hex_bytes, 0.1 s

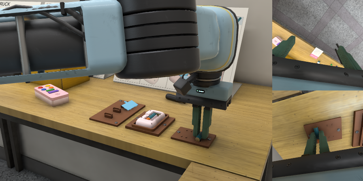R 144 323 606, 0 100 0, -86 0 50, 9. L -508 73 698, 0 100 0, -100 0 10, 110. Camera 1145, 0 34 94, 100 1 0

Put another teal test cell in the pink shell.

8008007E2800800800FFF800800800800800800000
